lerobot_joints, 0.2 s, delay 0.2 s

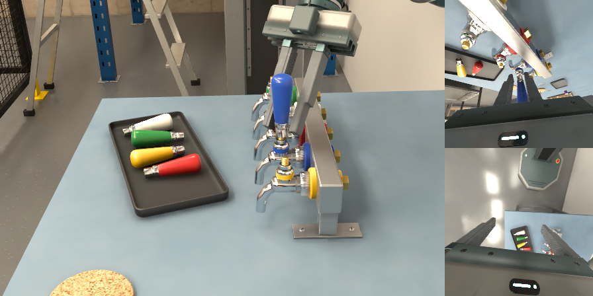R joints 118 45 -90 118 -63 98 -106, 478 -211 360, 0 0 -100, 0 100 0, 128. L joints 63 19 -56 79 44 -70 22, 844 68 112, 58 -26 -77, 43 90 2, 30. Torso joints 738. Camera 1564 73 471, -87 -11 -48, -11 99 -4
{"right_j1.pos": 118.4, "right_j2.pos": 45.5, "right_j3.pos": -90.0, "right_j4.pos": 117.7, "right_j5.pos": -62.8, "right_j6.pos": 98.2, "right_j7.pos": -105.7, "right_grip.pos": 100, "left_j1.pos": 63.3, "left_j2.pos": 19.5, "left_j3.pos": -56.0, "left_j4.pos": 78.9, "left_j5.pos": 44.2, "left_j6.pos": -70.1, "left_j7.pos": 21.6, "left_grip.pos": 23, "t1.pos": 738.2}

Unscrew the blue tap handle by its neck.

{"right_j1.pos": 118.4, "right_j2.pos": 45.5, "right_j3.pos": -90.1, "right_j4.pos": 117.8, "right_j5.pos": -62.9, "right_j6.pos": 98.2, "right_j7.pos": -105.7, "right_grip.pos": 100, "left_j1.pos": 68.4, "left_j2.pos": 19.1, "left_j3.pos": -54.1, "left_j4.pos": 57.6, "left_j5.pos": 79.4, "left_j6.pos": -67.7, "left_j7.pos": -36.8, "left_grip.pos": 23, "t1.pos": 738.4}
